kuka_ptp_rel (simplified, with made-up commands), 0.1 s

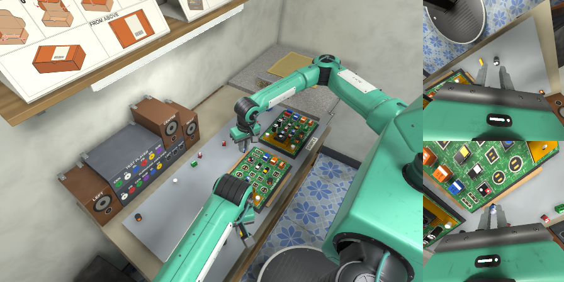R joints 88 37 -95 108 -94 85 -83, 545 -133 89, 0 0 -100, 44 90 0, 14. L joints 96 59 -90 142 -84 91 -138, 362 217 167, 0 0 -100, 66 75 0, 29. Torso joints 647. Base. Camera 199 467 867, 45 -52 -73, -78 -62 -4

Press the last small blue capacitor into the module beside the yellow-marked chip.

R: PTP_REL {A1 0.03, A2 -0.39, A3 -0.16, A4 2.73, A5 -0.48, A6 0.11, A7 -6.59}
R: GRIP(0.0)
